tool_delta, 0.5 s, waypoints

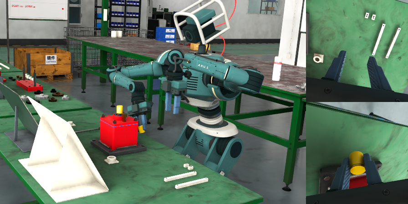R -23 594 1954, 17 86 -48, 84 -38 -39, 26. L 98 404 1613, -1 100 1, 56 1 -83, 42. Base. Camera 654, 1 23 97, 100 -6 0

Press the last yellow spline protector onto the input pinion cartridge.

R481408448462504607475 L500500500 B500500500
